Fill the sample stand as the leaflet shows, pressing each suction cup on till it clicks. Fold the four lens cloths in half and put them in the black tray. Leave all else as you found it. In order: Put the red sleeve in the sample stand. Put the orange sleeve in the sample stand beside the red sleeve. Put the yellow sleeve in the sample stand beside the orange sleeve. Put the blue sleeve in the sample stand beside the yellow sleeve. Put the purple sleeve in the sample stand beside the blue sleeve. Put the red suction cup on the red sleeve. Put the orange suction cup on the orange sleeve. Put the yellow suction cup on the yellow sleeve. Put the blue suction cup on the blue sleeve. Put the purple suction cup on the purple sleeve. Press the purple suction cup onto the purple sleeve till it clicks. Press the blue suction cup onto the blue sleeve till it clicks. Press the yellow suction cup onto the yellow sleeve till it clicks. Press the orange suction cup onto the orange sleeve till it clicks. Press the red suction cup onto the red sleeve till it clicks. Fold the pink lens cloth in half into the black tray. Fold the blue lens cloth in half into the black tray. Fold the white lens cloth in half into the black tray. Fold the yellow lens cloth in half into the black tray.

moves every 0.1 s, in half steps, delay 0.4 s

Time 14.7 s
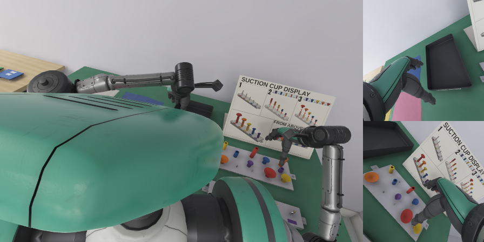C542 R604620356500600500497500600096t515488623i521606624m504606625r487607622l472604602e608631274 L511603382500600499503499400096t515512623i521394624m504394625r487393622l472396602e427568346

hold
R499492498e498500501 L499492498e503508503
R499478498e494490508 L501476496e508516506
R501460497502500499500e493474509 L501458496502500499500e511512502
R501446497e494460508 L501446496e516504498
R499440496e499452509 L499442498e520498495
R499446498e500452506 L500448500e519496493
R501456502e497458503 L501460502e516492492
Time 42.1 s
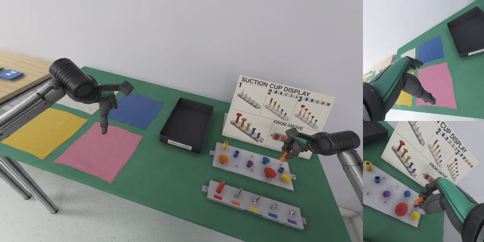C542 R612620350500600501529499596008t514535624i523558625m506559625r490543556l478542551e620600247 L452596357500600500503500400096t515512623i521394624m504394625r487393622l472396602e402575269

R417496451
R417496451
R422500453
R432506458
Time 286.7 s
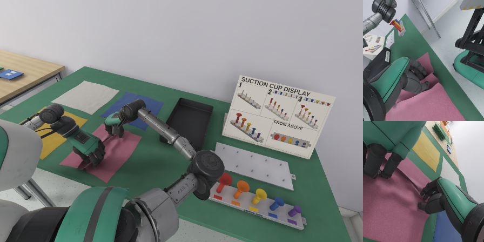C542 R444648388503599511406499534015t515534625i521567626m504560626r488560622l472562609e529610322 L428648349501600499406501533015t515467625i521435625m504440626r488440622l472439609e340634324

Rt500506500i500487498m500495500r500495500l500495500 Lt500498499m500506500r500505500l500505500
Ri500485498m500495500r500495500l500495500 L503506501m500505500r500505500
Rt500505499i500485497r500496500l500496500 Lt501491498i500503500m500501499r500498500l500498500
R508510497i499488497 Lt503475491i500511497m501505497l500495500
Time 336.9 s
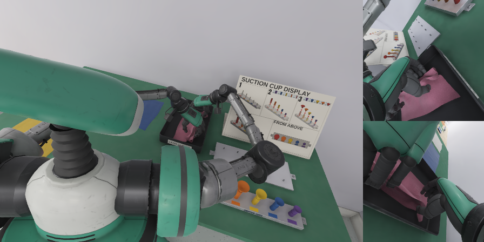C542 R540643429507597522405499532035t515521624i521571625m504572626r488572621l472574609e576604332 L528644393505599516405499532035t515478624i521428625m504428625r487428622l472426610e426592365

R504500499 L506498498
R504500499 L506500498
R504500499 L506500498
R506500498 L506500498
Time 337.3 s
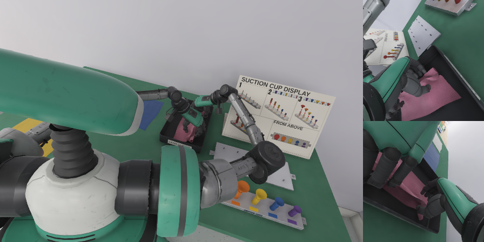C542 R541643428507597522405499532034t515522624i521571625m504571626r488572621l472574609e576604332 L529644393505599516405499532034t515478625i521429625m504428625r487428622l472426609e427593365

R506500498 L506500498
R506498498 L506498498
R508494497 L506494498
R508492497 L508490497
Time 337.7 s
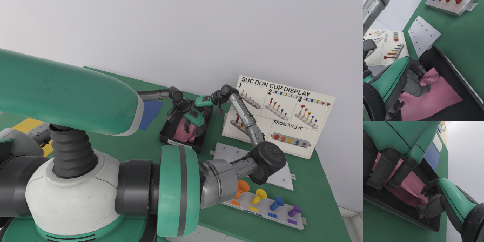C542 R542643428507597522405499532034t515522624i521571625m504571626r488572621l472574609e576604331 L530644393505599516405499532034t515478625i521429625m504428625r487428622l472426609e428593364

R509490497 L507488495
R509490497 L509488495
R509488497 L508488497502500499500
R508486497 L508484497
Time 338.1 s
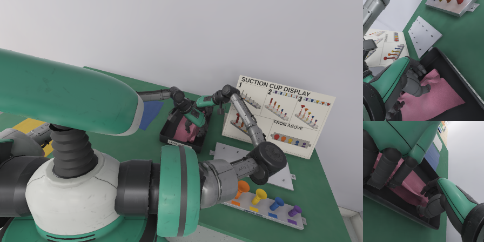C542 R543642427507597522405499532034t515522624i521571625m504571626r488572621l472574609e577604331 L531643392505599516405499532034t515478625i521429625m504428625r487428622l472426609e430593364

R505480496 L506480498
R501474497 L504474499
R496470501 L500470500
R492468503 L496466499
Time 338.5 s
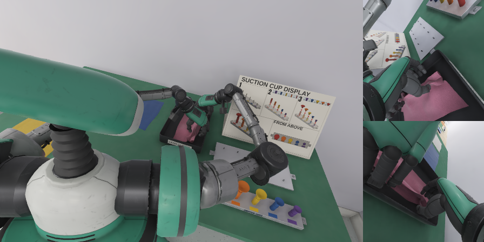C542 R545640427507597523405499532034t515522624i521571625m504571626r488572621l472574609e577603330 L533641392505599516405499532034t515478625i521429625m504429625r487428622l472426609e431592363

R486466503 L490464501
R479462505 L480462505
R471462508 L471462508
R467464509 L465462510e468478511
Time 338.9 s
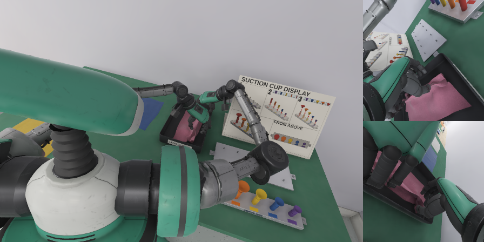C542 R545635427507597522405499532034t515522624i521571625m504571626r488572621l472574609e577603330 L534636392505598517405499532034t515478625i521429625m504429625r487428622l472426609e432590363

R467466508e491488518 L465464510e467478509
R471470508502500499500 L470470506e473484507
R479476505 L478476504e480488505
R488488502 L488486502
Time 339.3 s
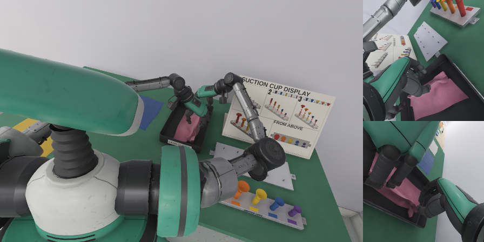C542 R541628428507597522405499532034t515522624i521571625m504571626r488572621l472574609e576602333 L529628393505598517405499532034t515478625i521429625m504429625r487428622l472426609e429586364

L496494501
hold
hold
hold
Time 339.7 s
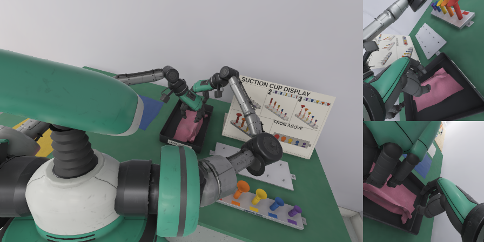C542 R535623430507597523405500532034t515522624i521571625m504571626r488572621l472574609e574600337 L524623394505598517405499532034t515478625i521429625m504429625r487428622l472426609e423583366

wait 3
R498504501496500501500t500494500i500506500m500506500r500506500l500505500 L497504499498502501500t500505500i500494500m500494500r500494500l500494500
R497510503494500502500t500491500i500509500m500509500r500509500l501507500 L493510498494502502500t500506500
R492522507489500504500l500506500 L488522496490500501500
R491530510485500505500l500504500 L483530493488500502500t500502500
R489536510482500504500 L480536492486500503500
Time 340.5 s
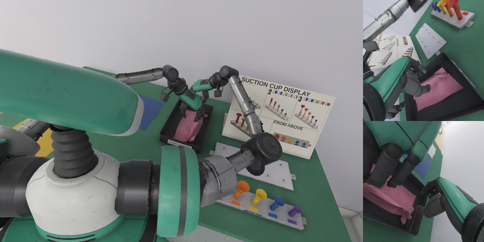C542 R535622430507597523405499532034t515522624i521571625m504571626r488572621l472574609e574600337 L523622395505598517405499532034t515478625i521429625m504429625r487428622l472426609e422582366

R489538510482500504500 L479536495486500503500
R489538510483500506500 L481536494486500503500
R493536509485500505500 L483536493487500505500
R496532506491500503500 L488534496491500503500
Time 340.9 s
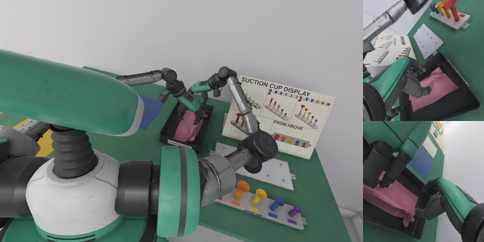C542 R534626431504599516405499532051t515514624i521580625m504580626r488580621l472582609e572601341 L521626394504599511405500532046t515484625i521423625m504423625r487422622l472420609e421585366

R496530501 L492532496e494510502
R498528501 L497530499
R499524498 L499526498
R500520500 L499522498
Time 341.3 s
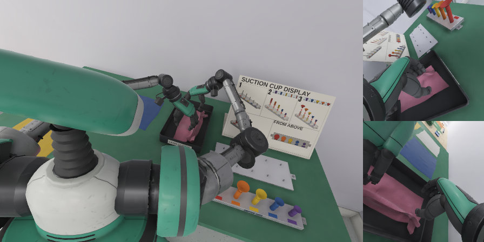C542 R532634433501600504405499532052t515514624i521580625m504580626r488581621l472583609e567604346 L517634392501600501405501532046t515484625i521423625m504423625r487422622l472420609e419590368

R500512500 L500514500
hold
hold
hold
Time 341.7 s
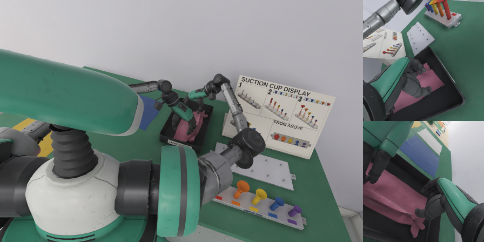C542 R531640433500600502405499532052t515514624i521580625m504580626r488581621l472583609e567606346 L516640392501600499405501532046t515484625i521423625m504423625r487422622l472420609e418593368

hold
hold
hold
hold
hold
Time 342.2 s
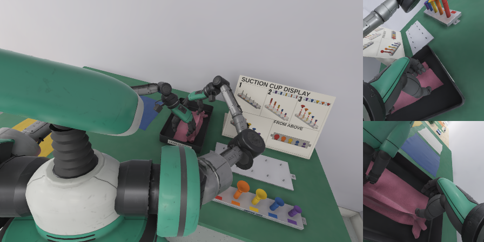C542 R531642433500600502405499532052t515514624i521580625m504580626r488581621l472583609e567606346 L516642392501600499405501532046t515484625i521423625m504423625r487422622l472420609e418594368

hold
R502504499 L500502500
R502508499 L502506499
R501514497 L501514497
R499516498 L503518497
R500514500 L502516499503500501500
R500508500 L502508499
hold
R499502498 L499500498
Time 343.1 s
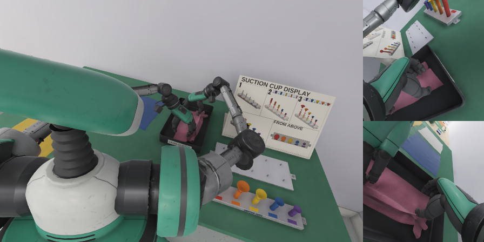C542 R532644433500600502405499532052t515514624i521580625m504580626r488581621l472583609e567607346 L517644391501600499405501532046t515484625i521423625m504423625r487422622l472420609e419595368

hold
L500500500
L500500500
R502502499 L500502500
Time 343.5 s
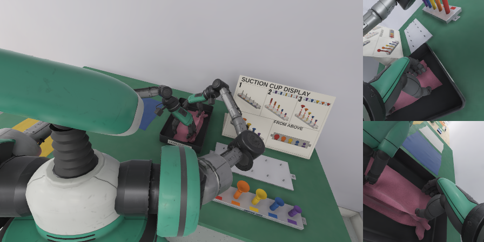C542 R532646433500600502405499532052t515514624i521580625m504580626r488581621l472583609e567608346 L517646391500600500405500532046t515484625i521423625m504423625r487422622l472420609e419596368

R502504499 L500506500
R500506500 L500508500
R498508501 L499508498
R500508500 L499506498
R500508500 L500508500
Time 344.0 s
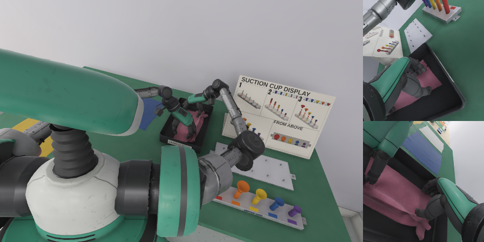C542 R532646433500600502405499532052t515514624i521580625m504580626r488581621l472583609e567608345 L517646391500600500405500532046t515484625i521423625m504423625r487422622l472420609e419596368

hold
R500510500498500501500 L500508500
Li501499501
Rt500504500i500497500m500497499r500497500l500497500
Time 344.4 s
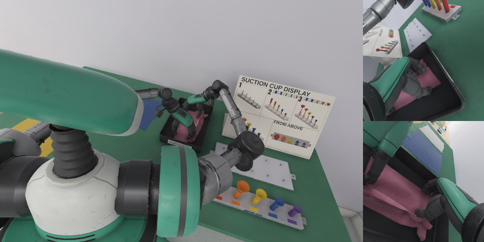C542 R532647433500600502405499532052t515513624i521580625m504580626r488581621l472583609e567608345 L517647391500600500405500532046t515484625i521423625m504423625r487422622l472420609e419597368

Rt500506500i500495500m500495500r500495500l500495500
Rm500495500l500495500
R501508502i500495500m500495500r500495500l500495500
Rt501505500i500495500m500495500r500495500l500495500 Li501498501
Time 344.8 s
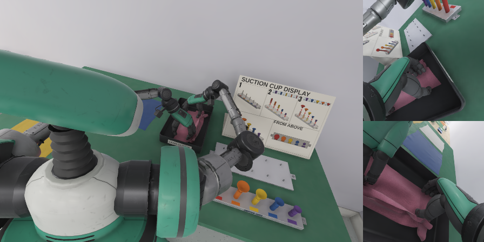C542 R531647433500600502405500532052t515513624i521580625m504580626r488581621l472583609e566608346 L517648391501600500405501532046t515484625i521423625m504423625r487422622l472420609e419597368

Rm500495500r500495500l500495500
R500508500t500505500i500496500m500495500r500495500l500495500
Ri500496500m500495500r500495500l500495500
Rt500505500i500496500m500495500r500496500l500495500 Li500497500
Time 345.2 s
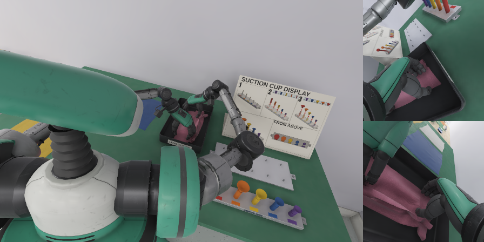C542 R532647432501600502405500532044t515515624i521575625m504574625r488575621l472577609e566608346 L517648391501600500405501532045t515484625i521424625m504423625r487422622l472420609e419597368

Rt501505500i500496500m500495500r500495500l500495500 L500508500
Rt501505500i500496500m500495500r500496500l500495500
Rt501506500i500496500m500495500r500496500l500495500
Ri500496500m500495500r500496500l500495500
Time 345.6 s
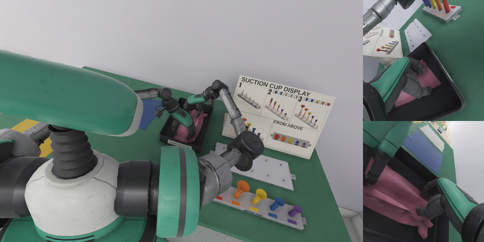C542 R532647432500600502405500532036t514518624i521570625m504568625r488568621l472570609e566608346 L517647391501600500405501532046t515484625i521424626m504423625r487422622l472420609e419597368

R500510500t500506500i500496500m500495500r500496500l500495500
Rt500506500i500495500m500495500r500495500l501495500
Rt500507500i500495500m500495500r500495500l501495500
R501510502t501507500i500495500m500495500r500495500l500495500
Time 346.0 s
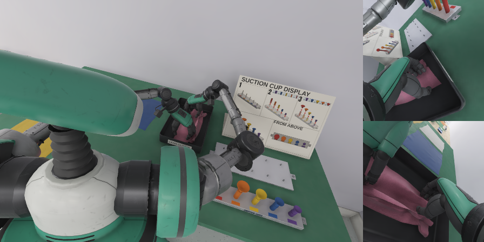C542 R532647432500600502405500532027t515521624i521565625m504562625r488563621l472563609e567608346 L517647391501600500405501532046t515484625i521423625m504423625r487422622l472420609e419597368

Rt501507500i500495500m500495500r500495500l500495500 Li501497500
Rt501507500i500495500m500494500r500495500l500495500
R500508500t501507500i500495500m500494500r500495500l500495500
Rt501507500i500494500r500495500 L500508500
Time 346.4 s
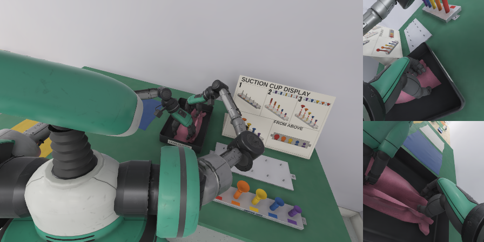C542 R532647432501600502405500532017t514525625i521559625m504555626r488557622l473557609e567608346 L517647391501600500405501532046t515484625i521423625m504423625r487422622l472420609e419597368

Rt501508499i500494499r500496500
R501510502t501511497m500497498 Li500497501
Rt503527490i499487495m501493496
Rt505540480i498480490m501489493
